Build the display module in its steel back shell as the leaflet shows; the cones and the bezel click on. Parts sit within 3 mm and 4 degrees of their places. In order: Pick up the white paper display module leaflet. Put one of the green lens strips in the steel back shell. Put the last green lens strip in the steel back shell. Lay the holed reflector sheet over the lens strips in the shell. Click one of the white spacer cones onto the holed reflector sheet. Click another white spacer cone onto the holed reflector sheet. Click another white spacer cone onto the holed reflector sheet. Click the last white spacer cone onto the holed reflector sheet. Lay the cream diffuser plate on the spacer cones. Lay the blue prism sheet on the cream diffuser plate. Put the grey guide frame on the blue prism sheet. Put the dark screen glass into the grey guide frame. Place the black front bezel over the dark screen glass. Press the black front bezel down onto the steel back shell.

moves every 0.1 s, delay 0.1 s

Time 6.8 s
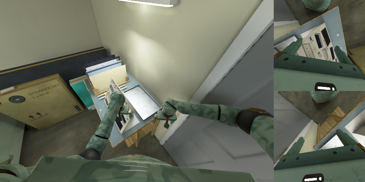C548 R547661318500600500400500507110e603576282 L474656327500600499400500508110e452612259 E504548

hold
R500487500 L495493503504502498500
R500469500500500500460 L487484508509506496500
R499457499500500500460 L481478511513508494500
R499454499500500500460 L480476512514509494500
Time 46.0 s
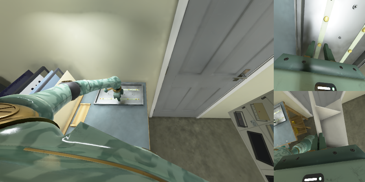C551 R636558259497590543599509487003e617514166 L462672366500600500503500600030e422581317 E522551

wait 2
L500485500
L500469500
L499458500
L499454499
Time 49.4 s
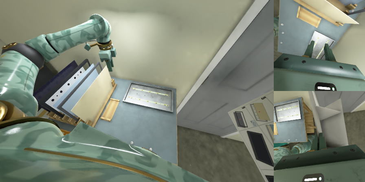C551 R636558259497590543599509487003e619514163 L462588366500600500503500600034e408543324 E522551

B494532534
B495525526
B497517517
B499508509
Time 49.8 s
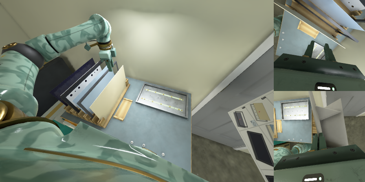C551 R636557259498590543599509487003e618514165 L462588366501600500503500600034e406543323 E522551

hold
hold
hold
hold
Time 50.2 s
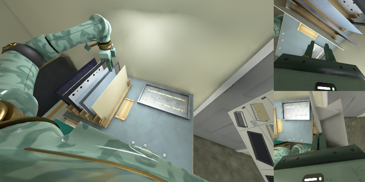C551 R636558259497590543599509487003e616514166 L462588366500600500503500600034e403543323 E522551

hold
hold
hold
L484489490503506500500
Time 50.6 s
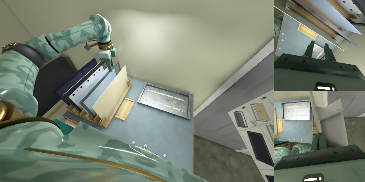C551 R636558259497590543599509487003e617514166 L462588366500600500503500600034e404543323 E522551

L467479481505512500500
L460477478505515500500
L461481480504516500500
L464485485504517501500
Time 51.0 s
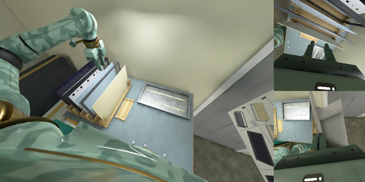C551 R636558259497590543599509487003e617514166 L449580359501600507520493598034e393540315 E522551

L467488489504517501500
L469490491503517501500
L469493493502517502500
L471496496502517502500
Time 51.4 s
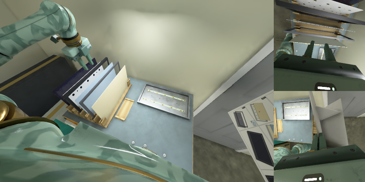C551 R636558259497590543599509487003e617514166 L434575355503599512545488589034e381537302 E522551

L474499499502517502500
L476501501501518502500
L477502502501518502500
L478503503502517502500
